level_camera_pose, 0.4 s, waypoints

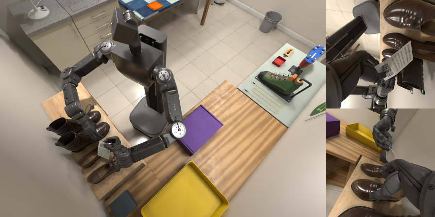R -384 888 260, 22 98 -1, 44 -11 -89, 60, tips 13 3 105, 18 76 105, 3 76 105, -11 76 102, -23 77 91. L -309 838 173, -96 18 22, -27 -75 -60, 0, tips 13 -33 104, 17 -42 105, 3 -42 105, -10 -38 102, -23 -40 92. Base. Camera 1086, 1 90 43, 100 -2 0
R404722315522598499544489411060t500500500i500500500m500500500r500500500l500500500 L423709293404518522473425440000t500500500i500500500m500500500r500500500l500500500 B500500500

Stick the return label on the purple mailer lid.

Lt500490496i499506497m500504498 B499499526
